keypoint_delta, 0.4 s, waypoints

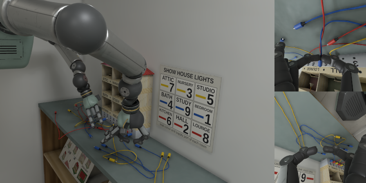R -6 411 835, 4 97 26, -98 -1 18, 12, tips 0 -16 129, 23 101 130, 0 14 131, -23 101 131. L -174 482 1220, 47 87 -15, 1 16 99, 1, tips 0 12 129, 23 -91 138, 0 -7 131, -23 -92 138. Base. Camera 542, 1 25 97, 100 -4 0

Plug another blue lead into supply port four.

R500500500505500499496500501t500500500i500501499m500500500r500501499 L503510516493502538509502551t500498499i500500500m500503498r500502501 B500500500
